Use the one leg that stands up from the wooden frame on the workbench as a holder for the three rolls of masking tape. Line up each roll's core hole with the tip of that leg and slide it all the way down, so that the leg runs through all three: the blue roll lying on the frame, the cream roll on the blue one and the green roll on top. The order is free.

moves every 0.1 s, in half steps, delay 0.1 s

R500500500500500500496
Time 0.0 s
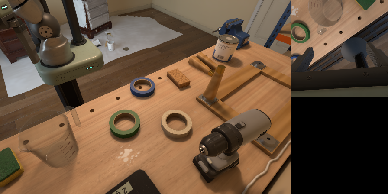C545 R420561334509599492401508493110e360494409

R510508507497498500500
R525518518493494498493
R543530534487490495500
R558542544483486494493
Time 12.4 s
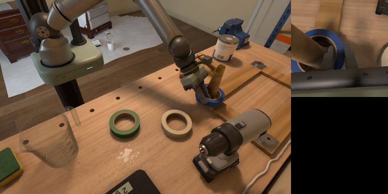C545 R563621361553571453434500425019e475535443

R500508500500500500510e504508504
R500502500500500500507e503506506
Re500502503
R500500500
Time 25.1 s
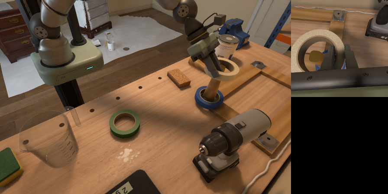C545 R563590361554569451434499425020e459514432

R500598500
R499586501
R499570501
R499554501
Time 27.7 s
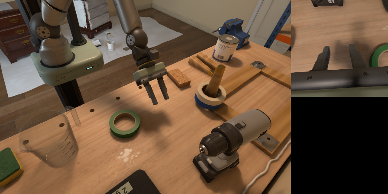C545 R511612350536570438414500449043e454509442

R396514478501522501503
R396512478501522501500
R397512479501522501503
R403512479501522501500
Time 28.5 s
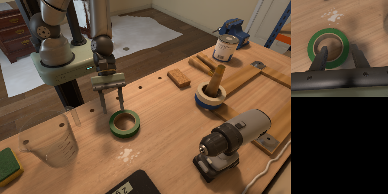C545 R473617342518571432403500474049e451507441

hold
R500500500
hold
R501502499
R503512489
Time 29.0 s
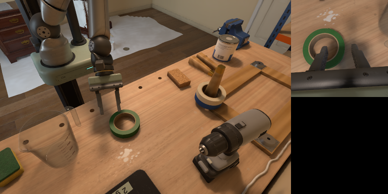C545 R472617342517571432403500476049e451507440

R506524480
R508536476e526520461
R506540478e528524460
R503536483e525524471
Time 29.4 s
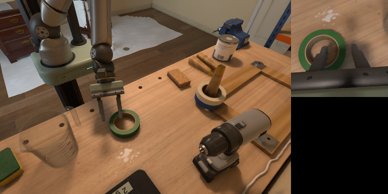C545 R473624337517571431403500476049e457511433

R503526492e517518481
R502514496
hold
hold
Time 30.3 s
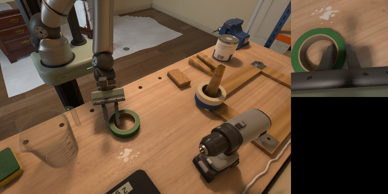C545 R473628336517571431403500476018e459514430

hold
hold
R500488500
R501468501
R514444503500498500500
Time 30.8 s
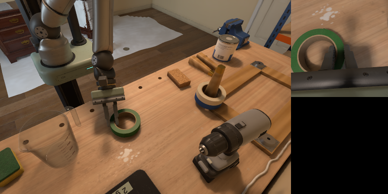C545 R473626336517571432403500476018e458513431

R537428509500492500500
R556422515500488500500
R569424520500486500500
R576426522500484500500
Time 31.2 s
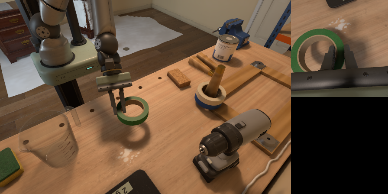C545 R483610338521571433405499469018e450506437

R577426520499484499500
R577428520499484499500
R579432522500484500500
R583436523500484500500e487494507
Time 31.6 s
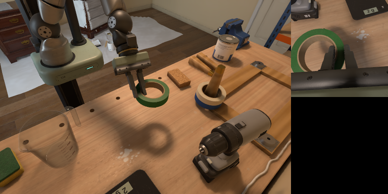C545 R502592344530571436410499456018e441500443

R589440526500484500500
R593450528500482500500
R594458526500482497500
R598466528500482497500
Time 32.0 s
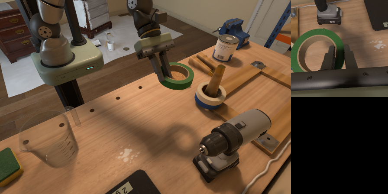C545 R522581350538571441417499445018e442500442

R603474529500482500500
R603484529500480500500
R603492529501480499500
R600496529500482497500
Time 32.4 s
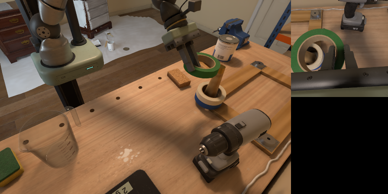C545 R542577355545571446424499435018e447504439

R596502528499484499500
R579502524500486500500
R556502515501490499500
R531500509501494499500
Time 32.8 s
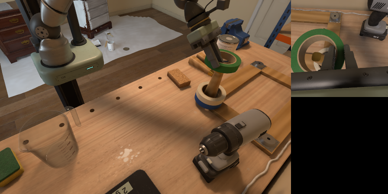C545 R561577361551571452432499427018e456511435

R513500505
hold
hold
hold
R494518500
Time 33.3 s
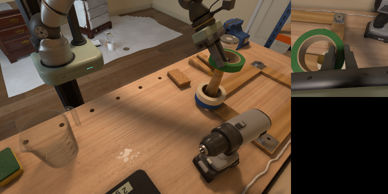C545 R564577362552571453433500426018e458513433

R492538500
R494560500
R497576500
R497582500
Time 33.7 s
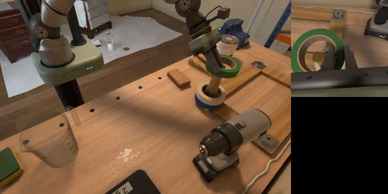C545 R563585361552571453433500426018e459514434

R497582500
R499570499
R500556500
R500542503
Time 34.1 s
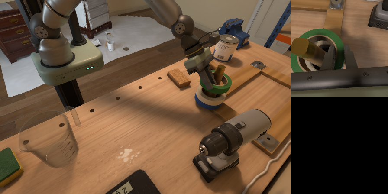C545 R563604361552571453433499426018e466521433

R500530503
R500518500
R500508500499500499510
R500502500500500500507
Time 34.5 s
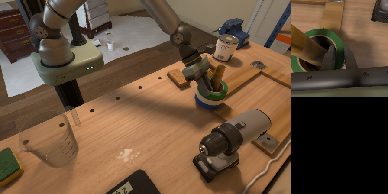C545 R563610361552571453433500426018e467523433

hold
hold
hold
hold
R496480504
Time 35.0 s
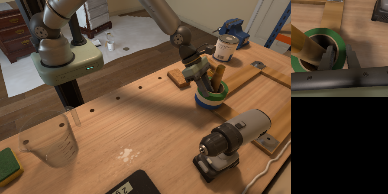C545 R563610361552571453433500426025e467523433

R487458510
R474442522e467462529
R462438533
R451436547
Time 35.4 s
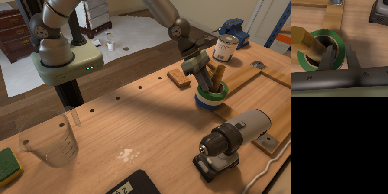C545 R559601365552571453433500425025e460515438

R442434550500500500540
R444438551500500500540
R449446546500500500540
R461460534499500501540
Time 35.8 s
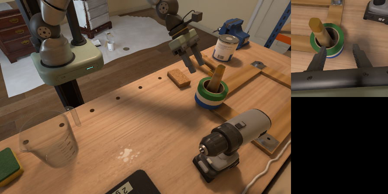C545 R548588375553571453434500425065e449506446

R474474522499502501531
R490486510
R497496503500500500500
hold
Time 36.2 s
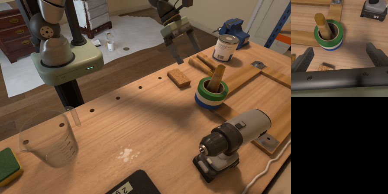C545 R542582380552571452433499426110e441502451

hold
hold
hold
hold
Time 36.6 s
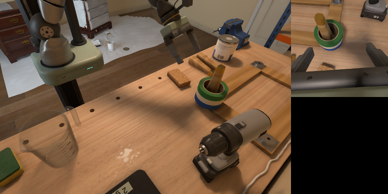C545 R542582380552571453433499425110e441502451

hold
hold
hold
hold
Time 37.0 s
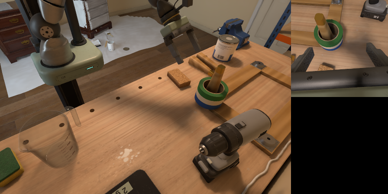C545 R542582380552571453433499425110e441502451

done
